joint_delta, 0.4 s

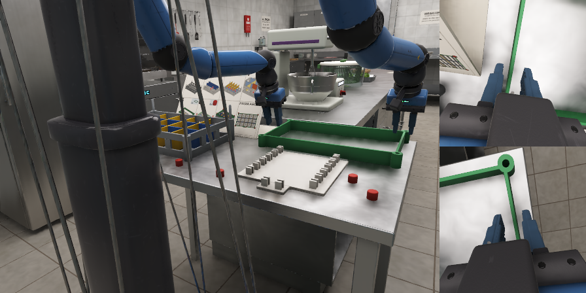R joints 16 29 54 6 -63 -17, 653 -357 70, 34 -1 -94, -1 -100 0, 30. L joints -23 17 71 -8 -70 24, 581 38 70, 34 0 -94, 0 -100 0, 30. Torso joints 845. Base. Camera -392 -416 327, 77 55 -31, 57 -82 -5

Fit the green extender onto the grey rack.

R500529393507577484500 L502513426497561507500 B500500500
